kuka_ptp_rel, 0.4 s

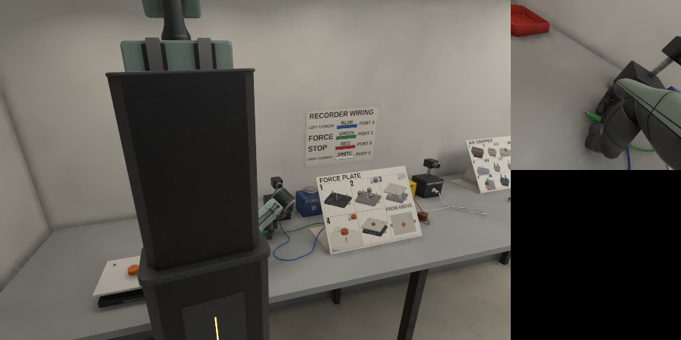R joints 69 -4 116 34 -94 -50, 328 -294 817, 2 10 -99, 99 -17 0, 11, tips 22 35 128, 23 78 130, 8 53 89, -13 49 80. Torso joints 647. Base. Camera -604 28 1480, 90 -27 -34, -30 -95 -3

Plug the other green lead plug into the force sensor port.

PTP_REL {A1 -0.05, A2 0.04, A3 -0.17, A4 -0.03, A5 0.13, A6 -0.04}
GRIP(5.1)
SET_thumb({thumb_x 0.0, thumb_y 4.1, thumb_z 0.8})
SET_index({index_x 0.1, index_y -4.6, index_z 0.7})
